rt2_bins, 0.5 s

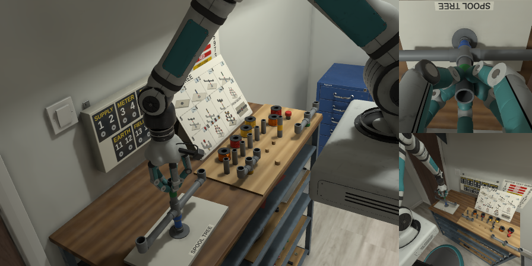R 529 199 185, -1 1 -100, 78 63 0, 13, tips 0 -15 146, 13 -5 146, 8 11 146, -9 12 146, -15 -5 146. Base. Camera 12 757 767, 51 -70 -50, -84 -54 -10

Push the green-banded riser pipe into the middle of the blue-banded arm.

0 128 128 118 128 128 128 255 128 128 128 128 128 128 128 128 128 128 128 128 127 130 128 128 128 128
